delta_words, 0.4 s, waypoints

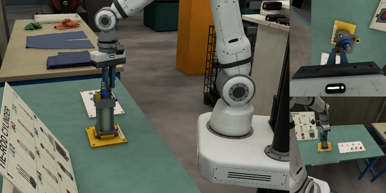R -118 387 1022, 0 100 -1, -81 0 -59, 12. Base. Camera 573, 0 39 92, 100 -1 0

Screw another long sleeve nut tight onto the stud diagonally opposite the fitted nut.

R away 1 cw 45 close 6
